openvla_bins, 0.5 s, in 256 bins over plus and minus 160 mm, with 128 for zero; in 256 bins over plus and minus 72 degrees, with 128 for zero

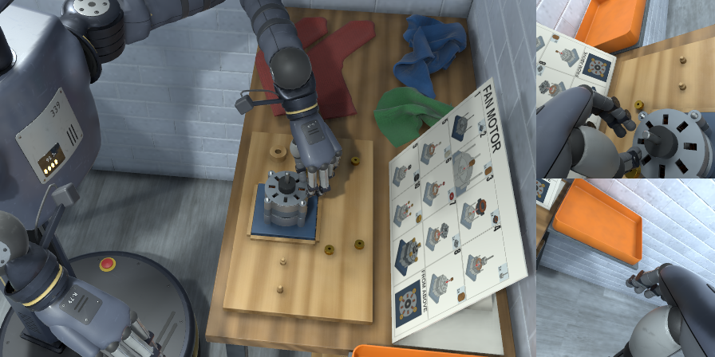R -196 214 821, 0 63 78, 92 30 -24, 96, tips 15 -12 123, 21 106 124, 4 106 125, -13 107 122, -28 104 102. L 75 7 1198, 0 63 78, -46 -69 56, 19, tips 17 -33 123, 23 -67 125, 7 -67 125, -10 -41 66, -22 -39 60. Camera 1049, 0 -63 -78

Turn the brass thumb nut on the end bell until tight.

128 128 128 128 128 128 255 128 128 128 128 128 128 128 128 128 128 128 128 128 128 128 135 119 136 128 128 128 83 126 133 128 128 128 128 128 128 128 128 128 128 128 128 128
